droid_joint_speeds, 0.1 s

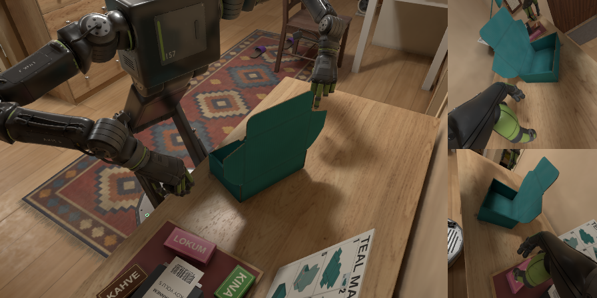R joints 54 77 -62 119 94 -53 -26, 409 -255 138, 0 -1 -100, 49 87 -1, 29, tips 15 25 124, 24 69 126, 6 69 125, -10 40 66, -21 39 59. L joints 68 93 -82 121 106 -44 -39, 371 324 137, 1 -1 -100, -58 82 -1, 69, tips 15 -5 125, 24 -89 126, 7 -89 126, -10 -40 65, -21 -39 59. Torso joints 401. Base. Camera 919 -485 752, -59 46 -67, 63 78 -3

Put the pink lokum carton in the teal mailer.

[0.00, -0.01, 0.00, -0.02, 0.01, 0.00, -0.01, 0.69, 0.000, 0.000, 0.000, 0.000, 0.000, 0.000, 0.000, 0.000, 0.000, 0.000, 0.000, 0.000, 0.000, 0.000, 0.000, 0.00, -0.01, 0.00, -0.01, -0.01, -0.01, 0.01, 0.28, 0.000, 0.000, 0.000, 0.000, 0.000, 0.000, 0.000, 0.000, 0.000, 0.000, 0.000, 0.000, 0.000, 0.000, 0.000, 0.000, 0.000, 0.000, 0.00]
